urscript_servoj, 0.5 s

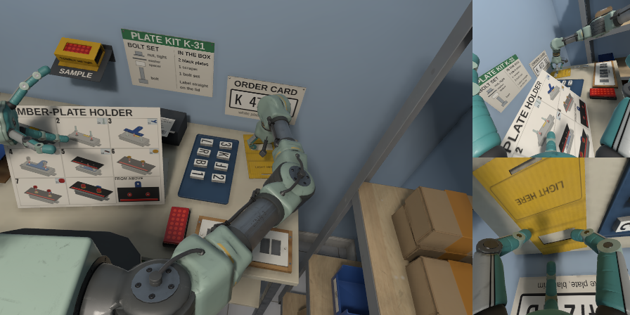R joints 69 42 -63 54 87 -86 -12, 675 -457 55, 33 -9 -94, 68 72 17, 72, tips 0 -45 147, 38 22 147, -38 22 147. L joints 34 39 -14 131 -109 64 -112, 448 76 322, 35 -93 -11, -92 -36 13, 142, tips 0 109 127, 94 -55 130, -94 -55 130. Torso joints 372. Base. Camera -58 -282 800, 66 -7 -75, 0 -100 9
servoj([1.2051, 0.7408, -1.0957, 0.9354, 1.5227, -1.4953, -0.2060]) # right
rq_move(126) # right
set_thumb([0.000, -0.045, 0.147]) # right
set_index([0.038, 0.022, 0.147]) # right
set_middle([-0.038, 0.022, 0.147]) # right
servoj([0.5886, 0.6807, -0.2501, 2.2865, -1.8980, 1.1149, -1.9490]) # left
rq_move(0) # left
set_thumb([0.000, 0.109, 0.127]) # left
set_index([0.094, -0.055, 0.130]) # left
set_middle([-0.094, -0.055, 0.130]) # left
set_torso([0.372])
set_base([0.000, 0.000, 0.0000])

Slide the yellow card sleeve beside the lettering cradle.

servoj([1.1514, 0.7297, -1.0928, 0.9060, 1.4831, -1.4188, -0.2358]) # right
rq_move(125) # right
set_thumb([0.000, -0.044, 0.147]) # right
servoj([0.5874, 0.6813, -0.2491, 2.2858, -1.8958, 1.1145, -1.9512]) # left
set_thumb([0.000, 0.110, 0.126]) # left
set_index([0.095, -0.056, 0.128]) # left
set_middle([-0.095, -0.056, 0.128]) # left
set_base([0.000, 0.000, 0.0002])
